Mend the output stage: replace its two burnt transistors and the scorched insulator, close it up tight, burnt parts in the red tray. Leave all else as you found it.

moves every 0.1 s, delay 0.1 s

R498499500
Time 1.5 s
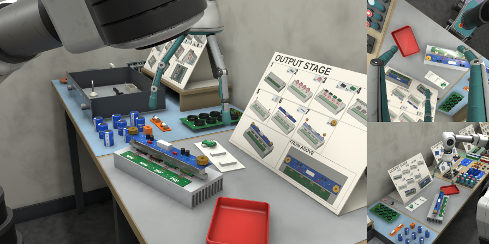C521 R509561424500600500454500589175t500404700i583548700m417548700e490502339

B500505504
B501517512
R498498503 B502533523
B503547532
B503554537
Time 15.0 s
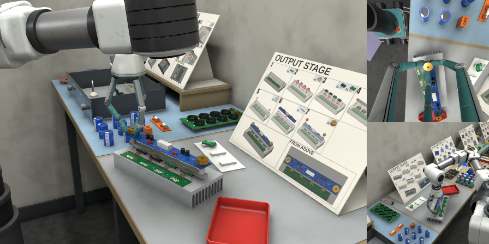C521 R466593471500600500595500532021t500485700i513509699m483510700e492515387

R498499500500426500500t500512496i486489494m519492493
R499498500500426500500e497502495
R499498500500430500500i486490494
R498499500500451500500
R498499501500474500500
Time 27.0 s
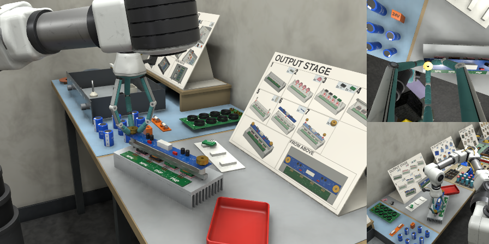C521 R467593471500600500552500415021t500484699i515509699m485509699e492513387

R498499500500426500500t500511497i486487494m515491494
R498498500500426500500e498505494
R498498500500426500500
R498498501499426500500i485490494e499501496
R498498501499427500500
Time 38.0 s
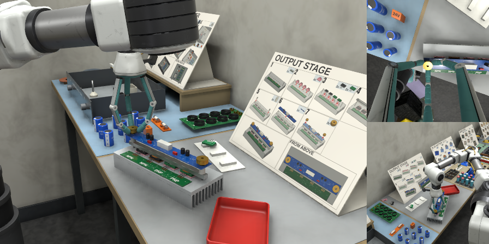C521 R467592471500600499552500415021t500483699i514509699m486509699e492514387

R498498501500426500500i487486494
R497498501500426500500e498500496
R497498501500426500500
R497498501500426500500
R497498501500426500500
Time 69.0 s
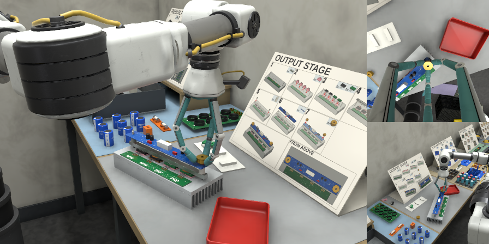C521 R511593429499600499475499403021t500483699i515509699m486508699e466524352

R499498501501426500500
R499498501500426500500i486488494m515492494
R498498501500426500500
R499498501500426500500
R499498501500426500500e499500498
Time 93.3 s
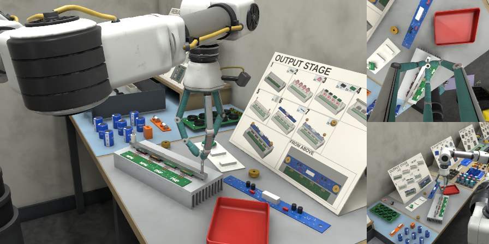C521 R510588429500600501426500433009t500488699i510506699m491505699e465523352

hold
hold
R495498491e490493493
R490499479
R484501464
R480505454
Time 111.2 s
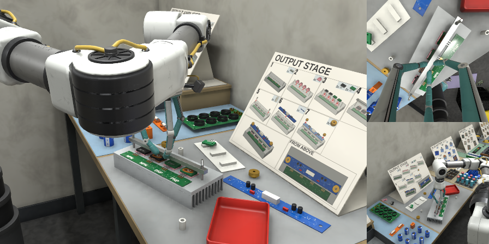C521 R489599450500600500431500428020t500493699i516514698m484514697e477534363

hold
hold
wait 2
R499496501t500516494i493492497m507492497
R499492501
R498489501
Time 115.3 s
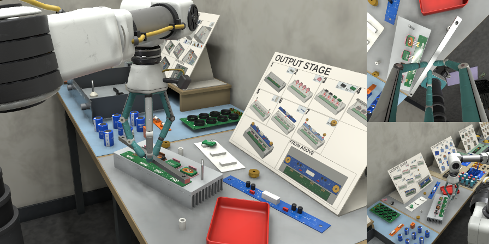C521 R481592423501600501418501443019t500493699i515514697m486514697e444515340

R487538464500512499500e456483487
R491543476500510499500e476492494
R494542486500507500500e492499497
R497531494500504500500
R499519499t500511496i495493498m504493498
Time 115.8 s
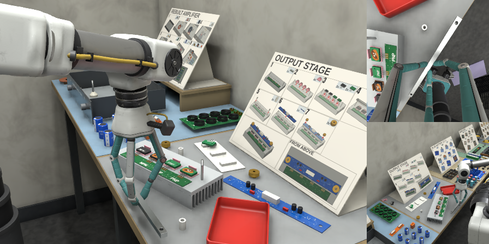C521 R477610411502600501410502456019t500493699i515514697m486514697e434511336

R499508500t500504499i498498500m501497500
Rt500499500i501500500m499500500
Rt500499500i501500500m499501500
Rt500499500i502501500m498501500
Rt500496500i504502500m497502500
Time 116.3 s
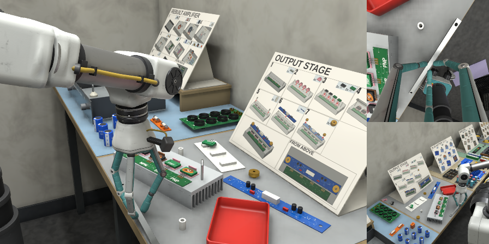C521 R477613410502600501410502457021t500492700i516514697m485515697e435511337

Rt500490500i508503501m492502501
Rt500483500i511502502m489502502
Ri508501502m492500502
Ri503499501
Ri499498500m500498500
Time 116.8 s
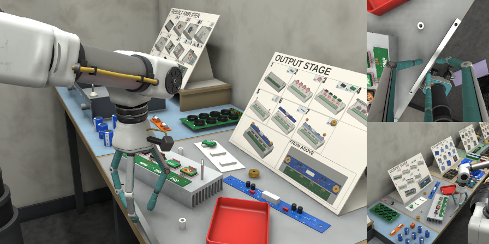C521 R477613410502600501410502457046t500474700i527517699m474517699e435511337

Ri498498500m502498500
Ri497498500m503497500
Ri497498500m503498500
hold
Rm502498500
R499497501i499498500
R499489501
R499478501
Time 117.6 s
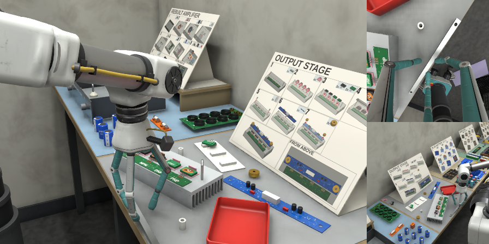C521 R477612410502600501410502457040t500474700i523514699m477513700e434511337

R501460502500497500500
R503446504499495500500
R510439511499493501500e506504500
R516441518499492502500m500501500e524510505
R522457524500493502500e537516509
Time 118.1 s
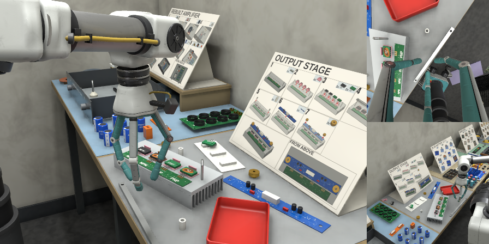C521 R479593413502600500412502452039t500474700i523513699m477513700e432510336

R523474525500494501500
R516489518
R507495509
hold
hold
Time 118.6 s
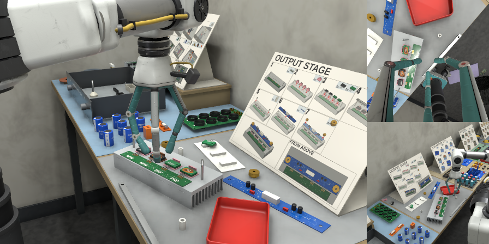C521 R487585420500600500416500446040t500474700i523513699m478513700e446515341

R499499501
Ri500501500m499500500
Rt500490503i508505503m491505503
Rt500467505i528516505m471516505
Rt500447502i547527502m453527502
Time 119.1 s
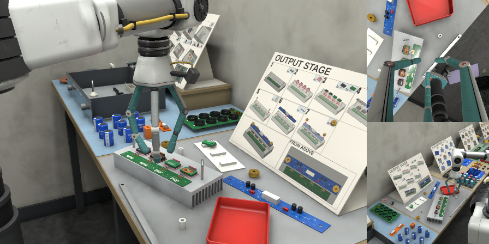C521 R487585420500600500416500446053t500467702i528516701m472517702e447515341

Rt500446497i548528497m452528497
Rt500465495i532519495m468518495
Rm486508496
hold
hold
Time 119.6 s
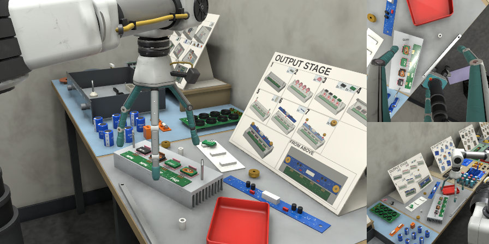C521 R487585420500600500416500446175t500404700i583548700m417548700e447515341

R500499502t500502500i498499500m502499500
R503499504t500508500i493496500m507496500
R505499507500499500500t500511500i490494500m510494500
R507499509500498500500t500510499i491495499m510494499
R509500511500497500500t500510499i491495499m510494499
R511501513500497500500t500511500i491495500m510494500
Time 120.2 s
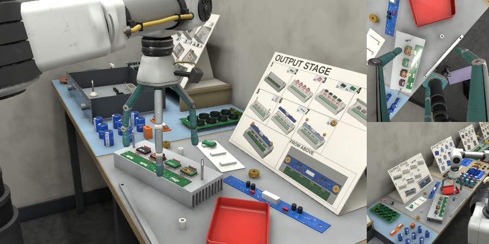C521 R489585422500600500416500445152t500417700i572541700m429541699e451517343

R513503514500496500500t500512500i490494500m511494500
R513505515500496500500t500512500i489494500m512493500
R513508515500495500500t500512500i490494500m511494500
R513511514500495499500t500512500i490494500m511494500
R512513513500495499500t500512500i490494500m511494500
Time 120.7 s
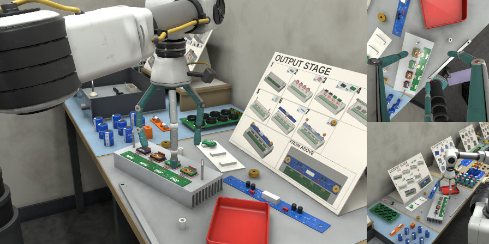C521 R495587428499600500420500440113t500437700i555532699m447531699e460522348

R511514512500495499500t500512500i490494500m511494500
R509515512500494500500t500512500i490494500m511494500
R509516511500494500500t500512497i490494500m511494491
R508517510500495500500t500512486i490494491m510494482
R508517509500495499500t500512475i490494481m510494471
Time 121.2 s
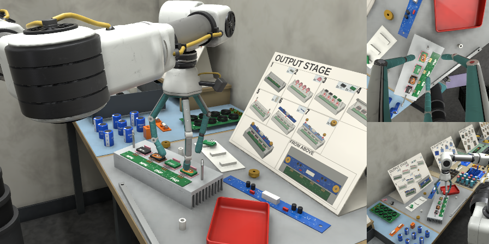C521 R500594433499600500425500434076t500455699i541524699m464521697e465525351

R507516508500496499500t500512473i490494470m507495478
R506516508500496499500t500504487i492496478m502498488
R504515507500497500500t500503493i497499488m501499497
R504513505500497500500i500500501m501500499
R503510504t500505496i497498500m506497498
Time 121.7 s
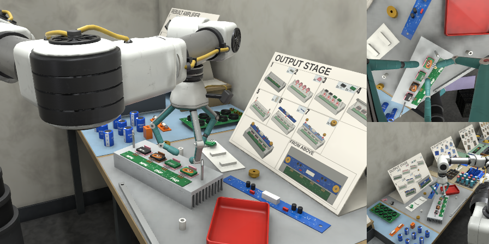C521 R503602437500600500429500429046t500470670i525515668m474514668e469529355

R502507503t500501500i499499499m501500500
R500504502t500499501m499501501
Rt500498501
hold
hold
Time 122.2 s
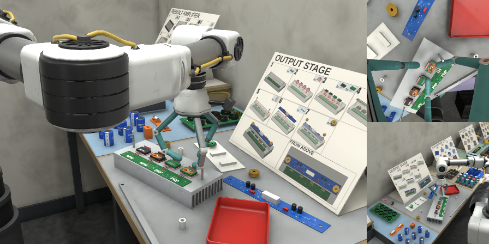C521 R505605438500600500430500428043t500472668i524514667m476514668e470530356

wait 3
R499504500500499499500
R499509500
R499512500
R499511500500499500500
R499509500
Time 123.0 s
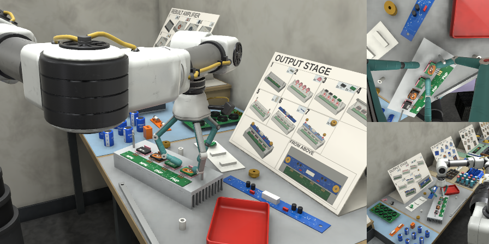C521 R505609438500600500431500428043t500472668i524514667m476514668e470530356

R499507500
hold
hold
hold
Rt500505500i496498500m504497500
hold
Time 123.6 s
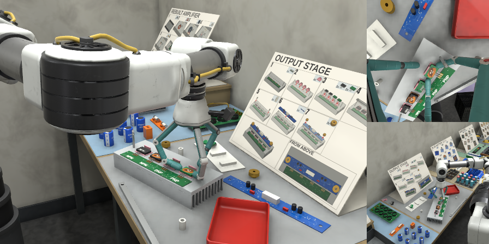C521 R505611438500600500432500427042t500473668i524514667m476514668e470531356

Rt500505500i500500501m500499500
Rt500500499i497499499m503499498
Rt500500499i496498498m504498498
Rt500502499i494497498m506497498
Rt500503499
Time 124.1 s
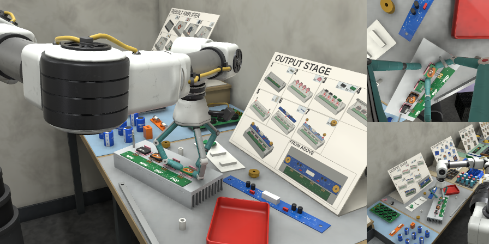C521 R505611437500600500431500427037t500477667i523512668m477512667e470531356

hold
R499499501i494498498
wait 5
R498498501
R498496500
R498492500
R499489500
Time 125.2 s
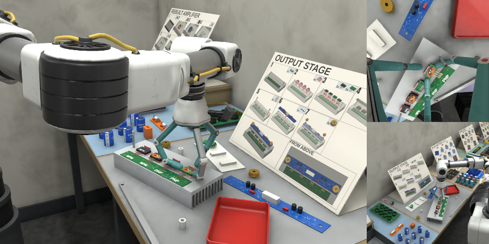C521 R505610437500600500431500427035t500479666i523511668m477511668e470530355

R499486500
R498486500
R498489500
hold
hold
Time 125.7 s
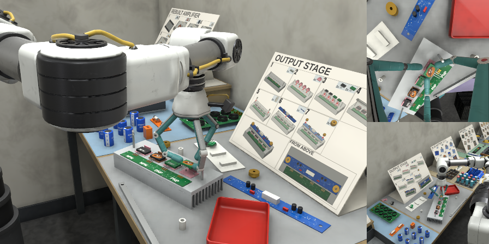C521 R504606437500600500431500427035t500479666i523511668m477511668e470530355

R499498501
hold
R499496501500501500500
R499486500500504500500
R500474498500508500500
R504461491500515500500
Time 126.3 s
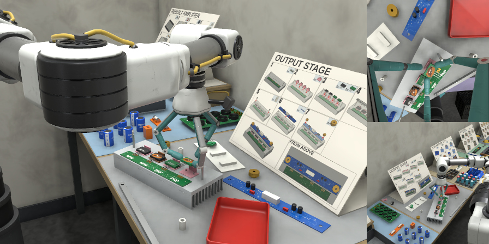C521 R505603437500600500430500429035t500479666i523511668m477511668e470530355

R509458482500521500500
R517469468500526500500
R523485455500530500500
R527500448500532500500e474486481
R528507446500532500500e475487483
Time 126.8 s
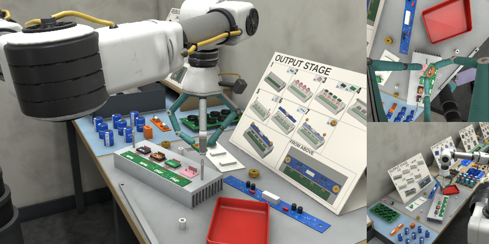C521 R512591425500600500409500458035t500479666i523511668m477511668e465525351

R527515448500532500500
R526522450499531500500
R523532456499530500500
R519539463499527499500
R512541475500522499500
